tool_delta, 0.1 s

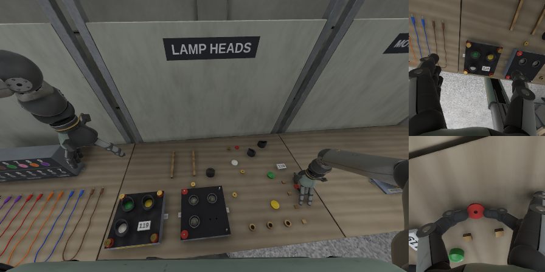R 552 800 339, -1 100 -1, -5 -1 -100, 23, tips 0 -23 129, 23 97 134, 0 18 130, -23 97 134. L -384 411 286, 0 100 -1, 98 0 18, 126, tips 0 76 145, 23 -74 147, 0 -74 147, -23 -74 147. Base. Camera 802, 0 73 69, 100 0 0

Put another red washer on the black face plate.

R500500492500500500485t500503499i500496503m500496498r500493505 L500500500500500500500 B500500500
